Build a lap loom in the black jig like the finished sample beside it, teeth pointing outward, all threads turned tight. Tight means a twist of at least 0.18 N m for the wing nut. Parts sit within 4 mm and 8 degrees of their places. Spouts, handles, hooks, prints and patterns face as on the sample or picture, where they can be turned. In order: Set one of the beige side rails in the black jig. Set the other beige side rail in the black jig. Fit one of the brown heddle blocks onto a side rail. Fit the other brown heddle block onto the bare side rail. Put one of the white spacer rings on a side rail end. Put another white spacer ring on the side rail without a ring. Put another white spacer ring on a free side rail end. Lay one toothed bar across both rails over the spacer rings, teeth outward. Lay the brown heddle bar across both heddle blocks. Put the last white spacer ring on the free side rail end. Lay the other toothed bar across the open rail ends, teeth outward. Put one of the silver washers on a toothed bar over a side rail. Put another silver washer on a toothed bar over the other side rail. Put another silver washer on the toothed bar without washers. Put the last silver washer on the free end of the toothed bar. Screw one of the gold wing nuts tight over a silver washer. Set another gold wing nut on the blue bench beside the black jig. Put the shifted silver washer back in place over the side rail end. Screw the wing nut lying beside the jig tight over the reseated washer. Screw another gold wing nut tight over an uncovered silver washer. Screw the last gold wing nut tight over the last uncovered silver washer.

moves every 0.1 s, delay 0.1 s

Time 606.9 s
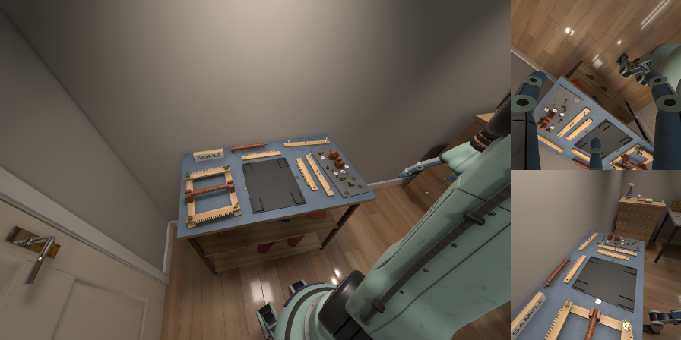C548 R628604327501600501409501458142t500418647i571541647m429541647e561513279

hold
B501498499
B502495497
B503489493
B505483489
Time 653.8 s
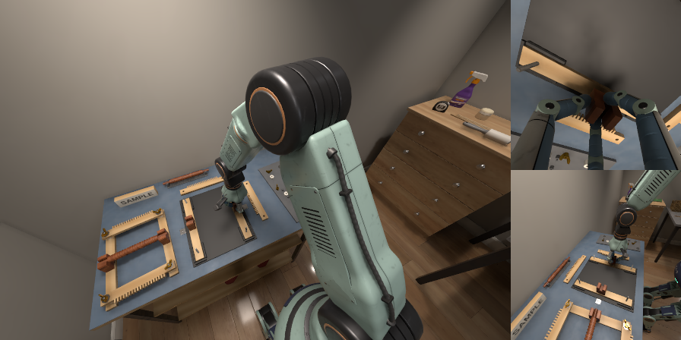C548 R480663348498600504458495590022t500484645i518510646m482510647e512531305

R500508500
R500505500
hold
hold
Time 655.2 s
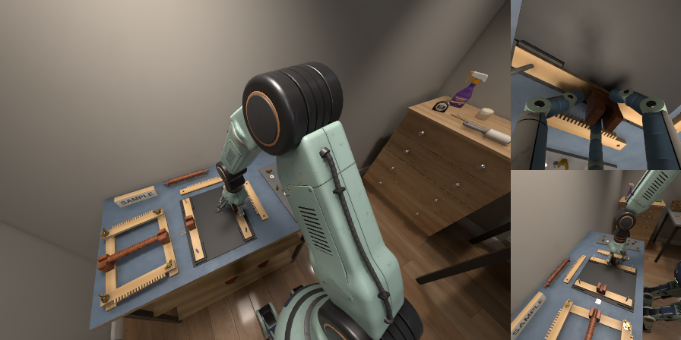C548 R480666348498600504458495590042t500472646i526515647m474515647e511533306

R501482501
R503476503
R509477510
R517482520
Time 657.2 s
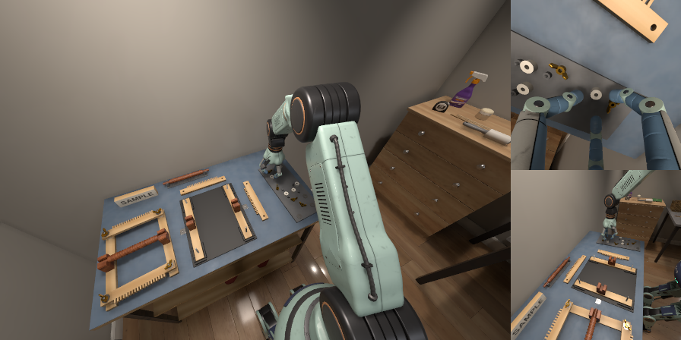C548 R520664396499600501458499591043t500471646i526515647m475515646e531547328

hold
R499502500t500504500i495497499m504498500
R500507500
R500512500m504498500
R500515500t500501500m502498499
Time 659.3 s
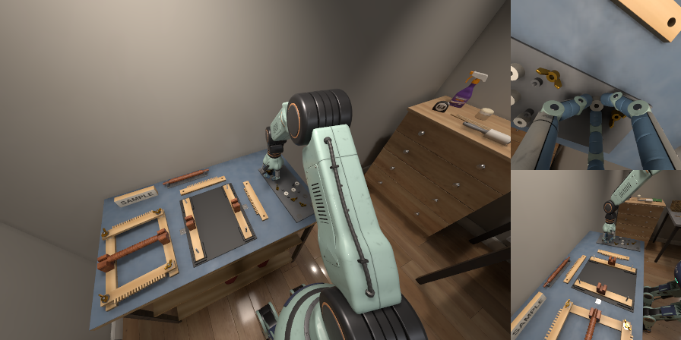C548 R520672395500600501458499591016t500485648i514508648m486508648e530551331

Rm509495495
R500497500
R500491500
R500482500
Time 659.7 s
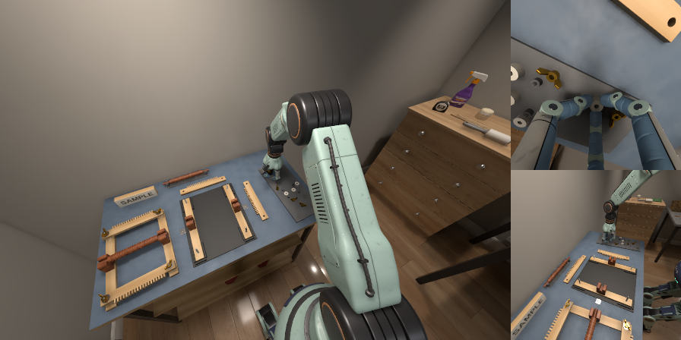C548 R520672395500600501458499591014t500486646i514507647m486508647e530551331

R500473500
R496468499
R489470496
R478476491
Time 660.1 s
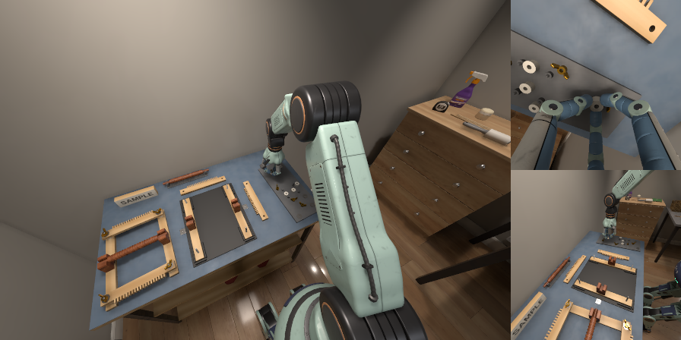C548 R520661395500600501458499591014t500486646i514507647m486508647e531545327

R465481486
R456487483
R453494481
R453498481
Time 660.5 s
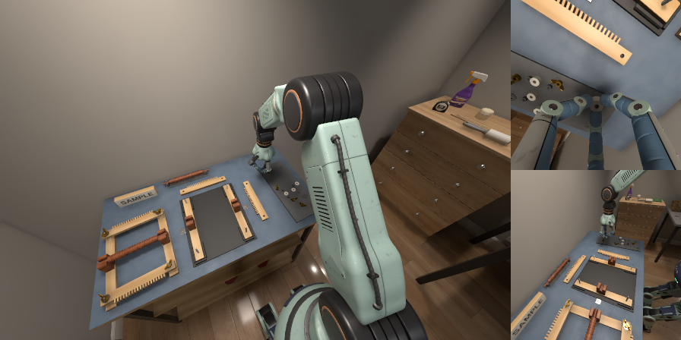C548 R506653390500600501458499591014t500486646i514507647m486508647e525540321

R452499481
R452500481
R452500481
R452500481
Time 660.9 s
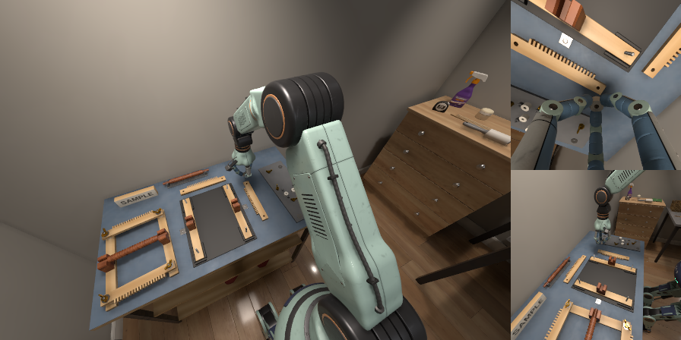C548 R485652381501600501458499591014t500486646i514507647m486508647e516540317

R452500481
R452500481
R452500481
R452500481
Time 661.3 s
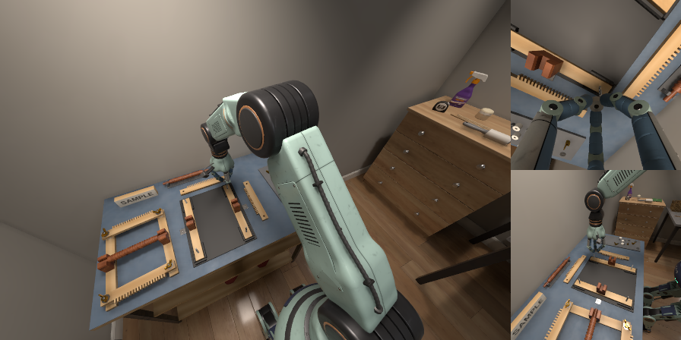C548 R464652373500600501458499591014t500486646i514507647m486508647e506542313

R452500481
R452501481
R452500481
R454501481
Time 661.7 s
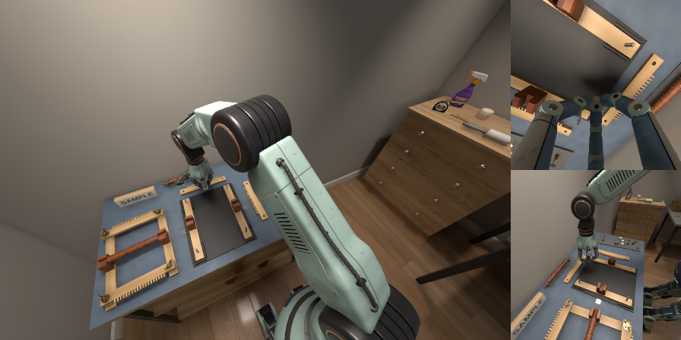C548 R444652365500600501458499591014t500486646i514507647m486508647e496547310

R457503483
R467507487
R479510492
R491509496
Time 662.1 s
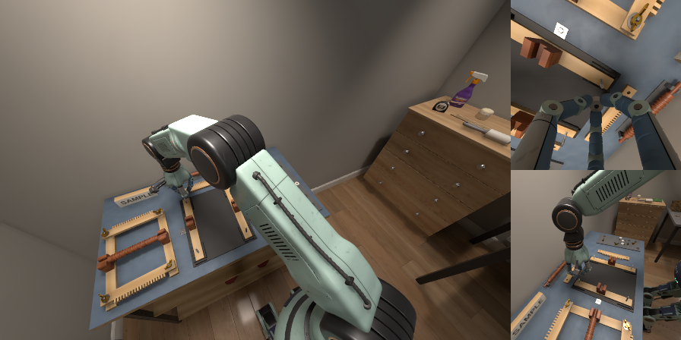C548 R426653358500600501458500591014t500486646i514507647m486508647e487554308

R498505499500500501500
R500501500
hold
hold
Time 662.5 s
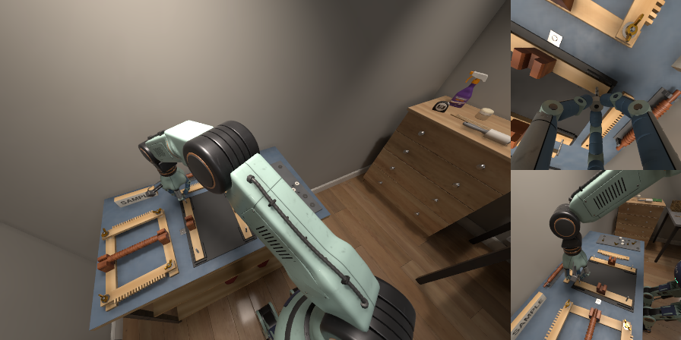C548 R423656356500600501458499591014t500486646i514507647m486508647e485556308

R500505501t500506497i491497495m508494495
R500510501
R500512501
R500511501
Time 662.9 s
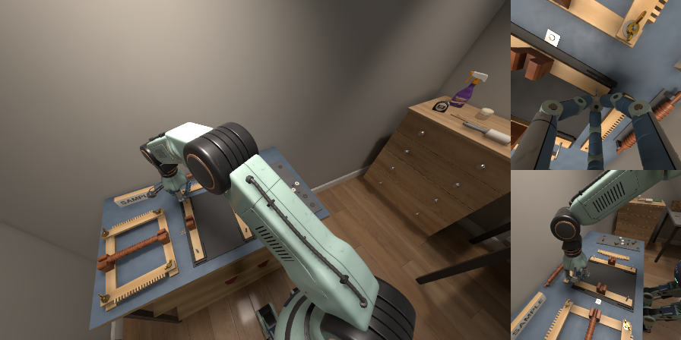C548 R423658357499600501458499591014t500486646i513508646m485507646e485557308

R501511500i493496497m510496496
R500510500
R500510500
R500510500
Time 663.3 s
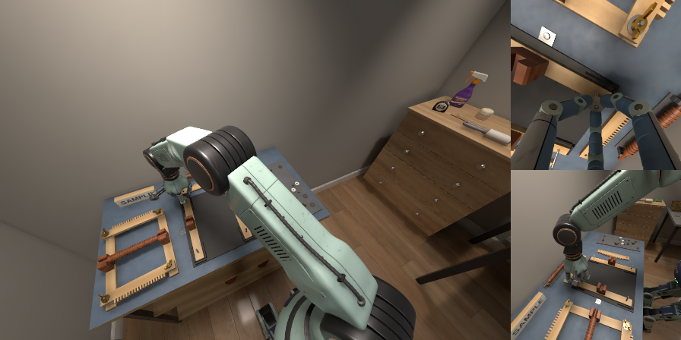C548 R423663357499600501458499591014t500486646i513508646m486508647e484560309

R500511500
R500511500
R500510500
R500509500
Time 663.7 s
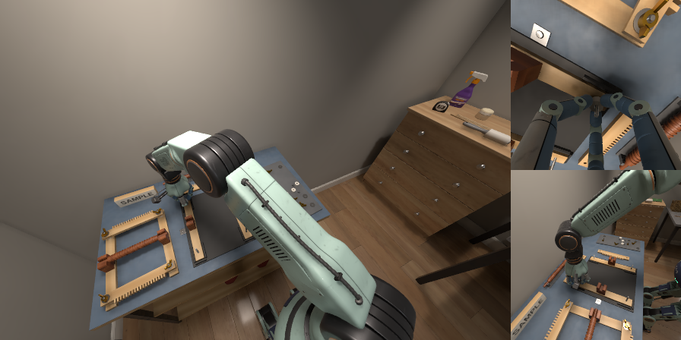C548 R423668357500600501458499591014t500486646i513508646m486508647e483562310

hold
R500502500
hold
hold
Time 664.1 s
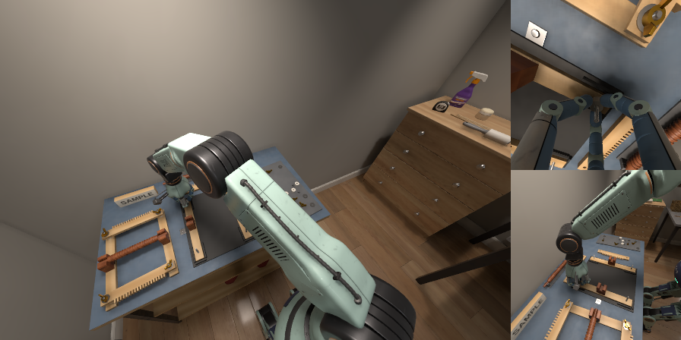C548 R423669357499600501458499591014t500486646i513508646m486508647e482563310

Rt500504498i494496497m507496496
Rt500501499i498499499m502499499
Rt500499500i501501500m499501500
Rt500497500i503502500m497502500
Rt500495500i504503500m496503500
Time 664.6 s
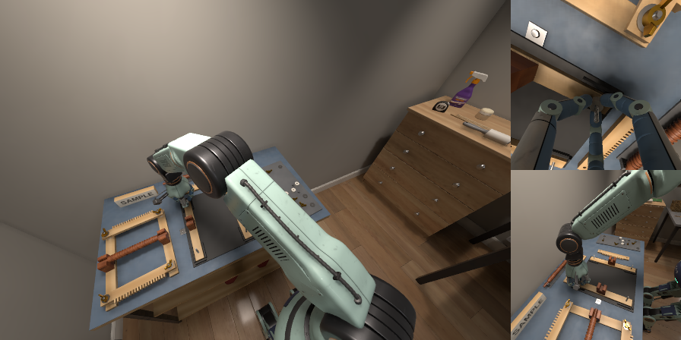C548 R423669357499600501458499591016t500485646i514508646m485508647e482563310

Rt500492500i507504500m494504500
Ri504502500m496502500
hold
R500499500
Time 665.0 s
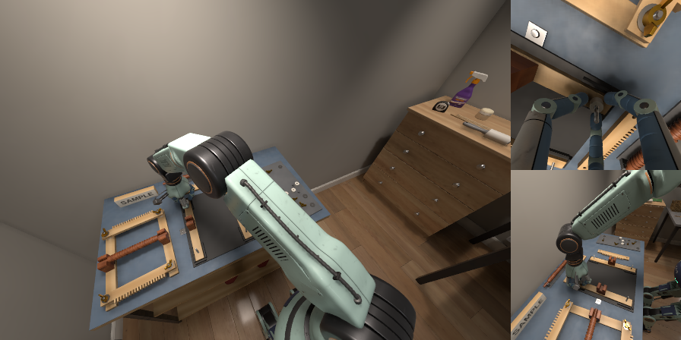C548 R423670357499600501458499591029t500478646i520512646m480512647e482563310

R500493500
R500485500
R500477500
R502472500
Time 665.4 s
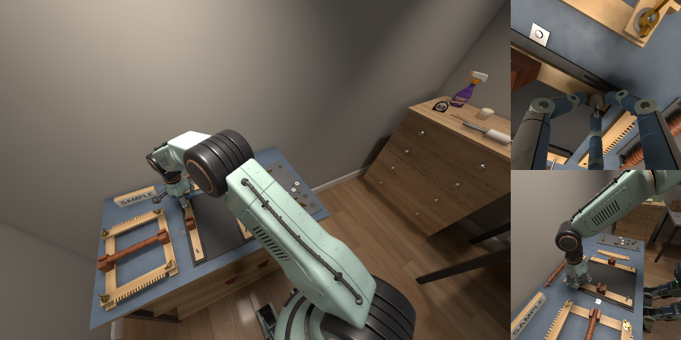C548 R423666357499600501458499591031t500477646i520512646m480512647e483562310

R510474501500501500500
R520479503500503500500
R533487505500505500500
R543492507500506500500
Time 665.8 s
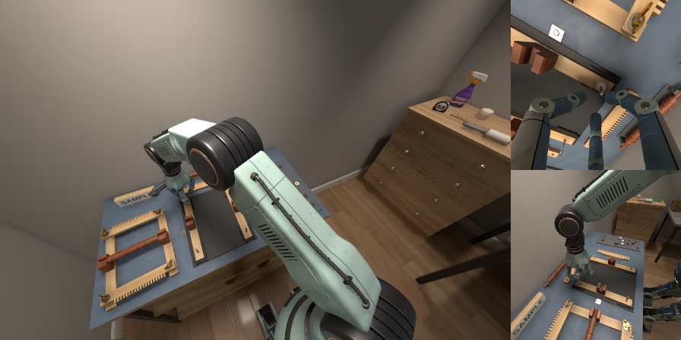C548 R428656358499600501460499592031t500477646i520512646m480512647e488553308

R549496508500507500500
R550499508500508500500
R550500507499508499500
R550500507499507499500
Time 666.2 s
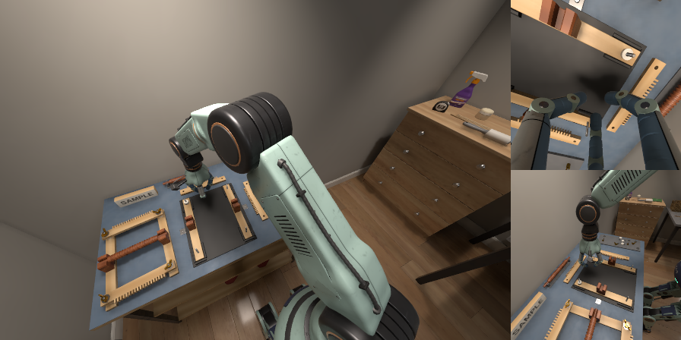C548 R447654361499600501470498595031t500477646i520512646m480512647e499543308

R550500508500507499500
R551499508500508500500
R550499507500508500500
R550500507500508499500
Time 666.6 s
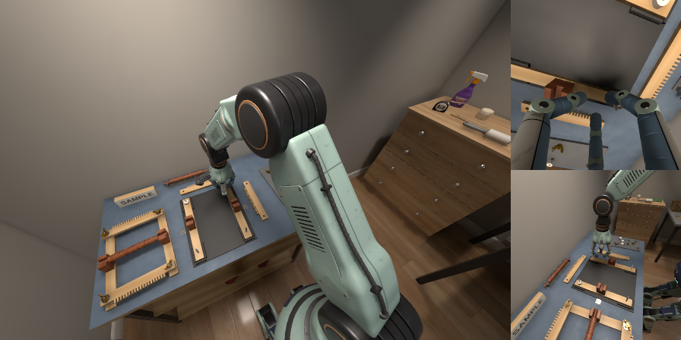C548 R469654364499600501480499598031t500477646i520512646m480512647e509536309

R549500508500507499500
R549500508500507499500
R551500507500508499500
R550500508500508500500
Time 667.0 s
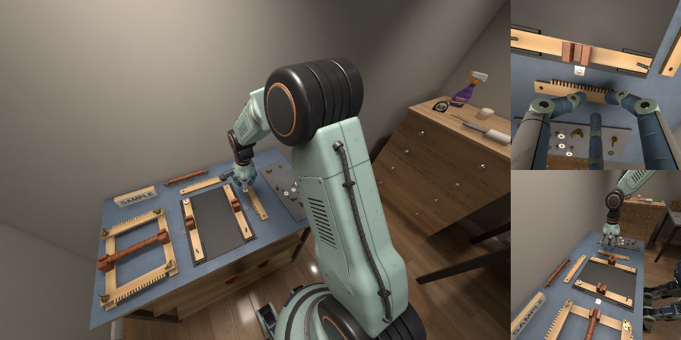C548 R491654367499600501491499600031t500477646i520512646m480512647e519532310

R550500507500507500500
R550500507500507499500
R549500508500508499500
R550501508500508499500
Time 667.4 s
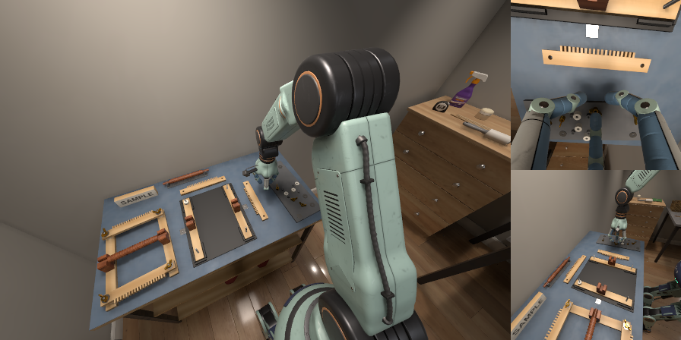C548 R513654370499600501503499600031t500477646i520512646m480512647e529530311

R550504507500507500500
R548507507500507500500
R541513507500506499500
R533518506500505499500
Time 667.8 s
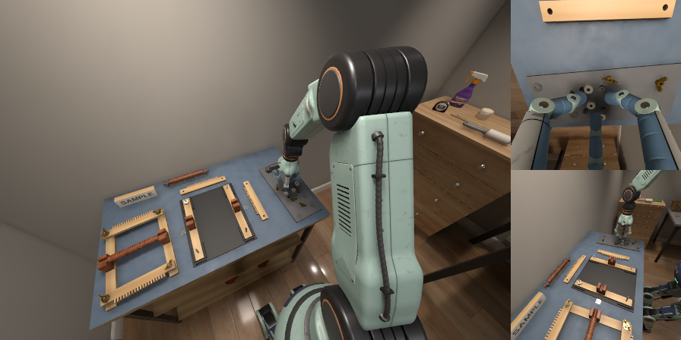C548 R534655374499600501514499599031t500477646i520512646m480512647e538530313

R521520503
R509517501
R502510500
R500503500500501500500
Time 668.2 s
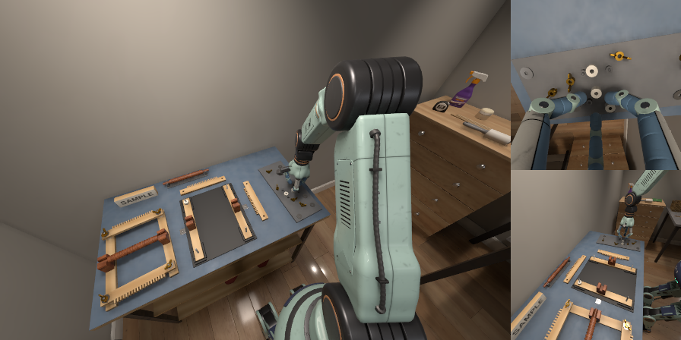C548 R544663375499600501518499598031t500477646i520512646m479512647e542535319

hold
hold
R500505499
R500510499
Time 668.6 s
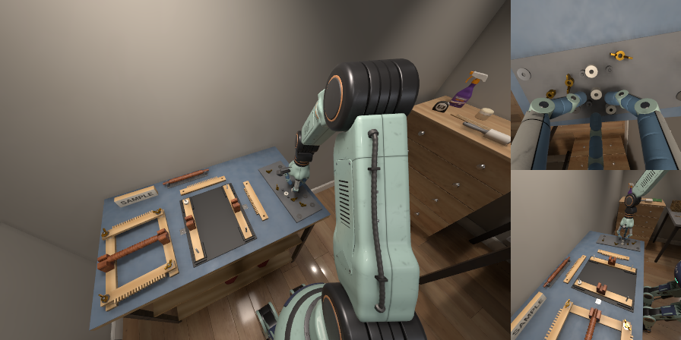C548 R544664375499600501519499598031t500477646i520512646m479512647e542535319

R499514500
R499515500501500499500
R500514500
R500510500
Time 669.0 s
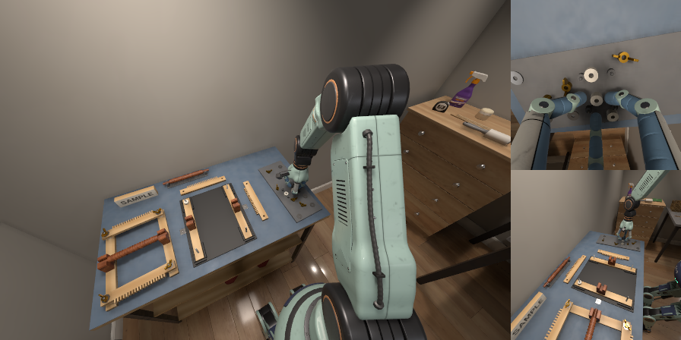C548 R544669375500600501519499598031t500477646i520512646m479512647e542538322

R500505500
R500502500
hold
hold
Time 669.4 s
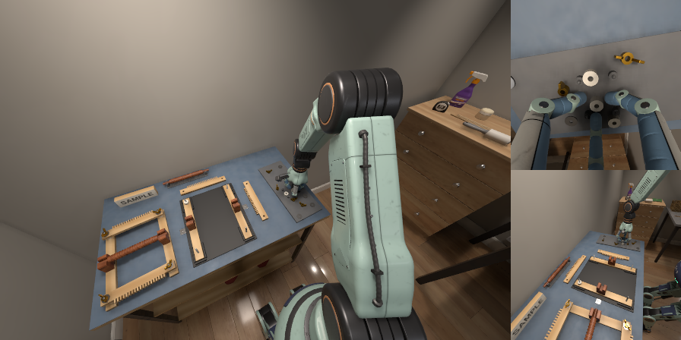C548 R544672375500600502519498598031t500477646i520512646m480512647e542539323

Rt500504500i496498500m504497500
hold
Rt500504500i496498500m504497500
Rt500504500i496498500m504497500
Rt500504500i496498500m504497500
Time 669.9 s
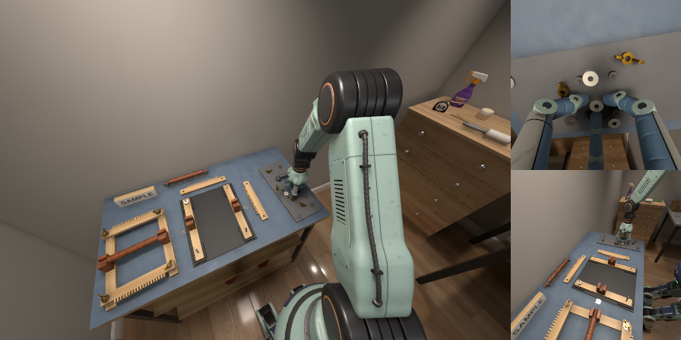C548 R544672375500600502519498598023t500480646i517510646m483510647e542539323

Rt500504500i496498500m504497500
Rt500504500i496497500m505497500
Rt500502499i497498498m504498498
Rt500505497i493496496m508496495
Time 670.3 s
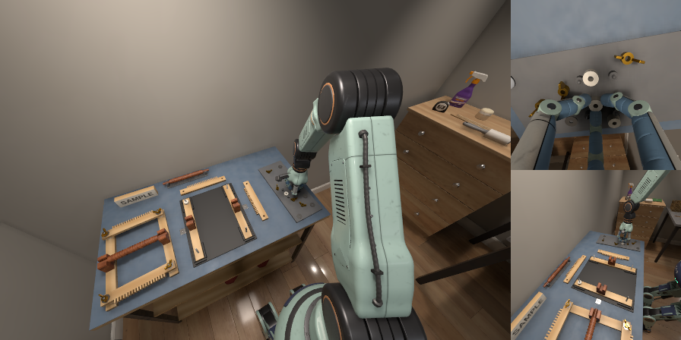C548 R544672375500600502519498598016t500484647i514508647m486508648e542539323

Rt500506497i492495495m509495494
R500499500i492496496
R500494500m508496496
R500488500
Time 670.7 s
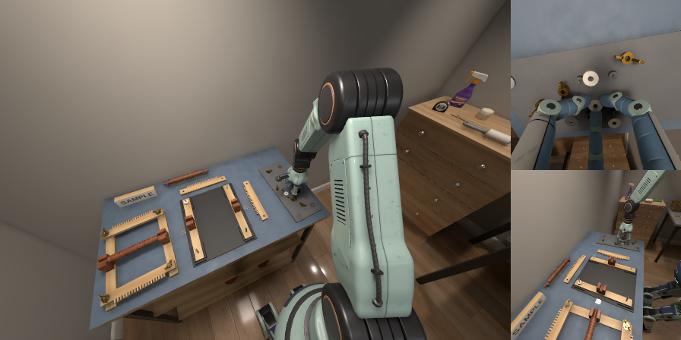C548 R544672375500600501519498598015t500484646i513507646m487507646e542539323

R500479500
R499471500
R493469500
R485473500
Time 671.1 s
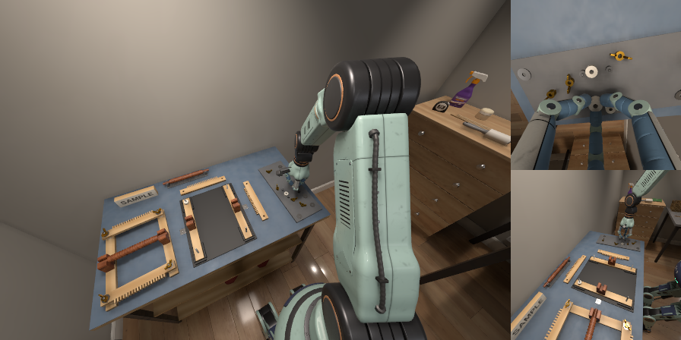C548 R544662375500600502519498598015t500484646i513507646m487508646e542534318

R472478501499500500500
R461483502
R453490501
R451495501
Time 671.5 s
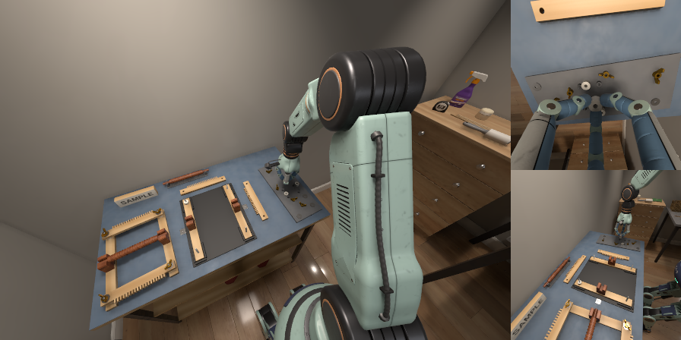C548 R530653375500600501519499598015t500484646i513507646m487508646e537530313

R451498501
R450500502i492497496m507495496
R450501501
R450500501
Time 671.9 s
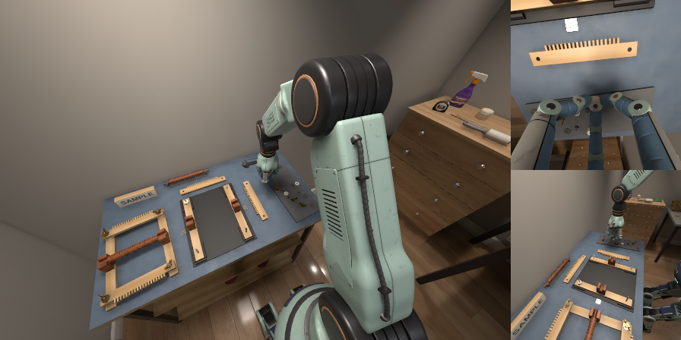C548 R508652376500600501519499598015t500484646i513507646m487507646e528532313

R451500501
R451500501
R450500501
R451501501
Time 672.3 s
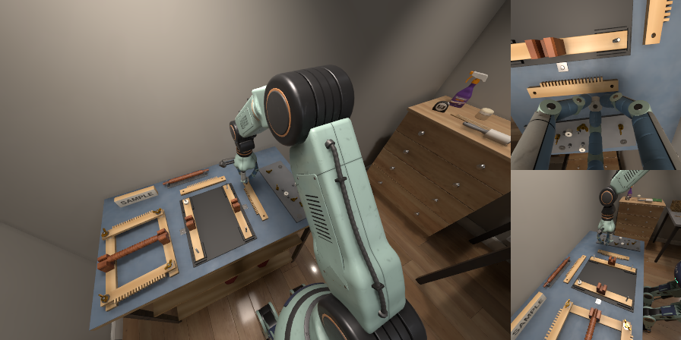C548 R487652376500600501519499598015t500484646i513508646m486507646e518536314

R455502501
R461504501
R472508501
R485511500
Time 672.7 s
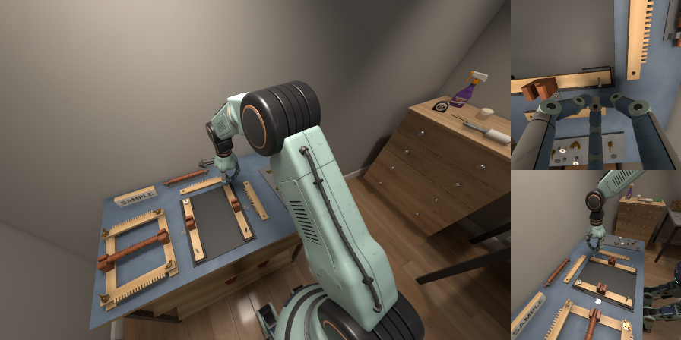C548 R468653377500600501519499598015t500484646i513508646m486507646e509542315

R495507500
R499502500
R500500500
hold
R500501500
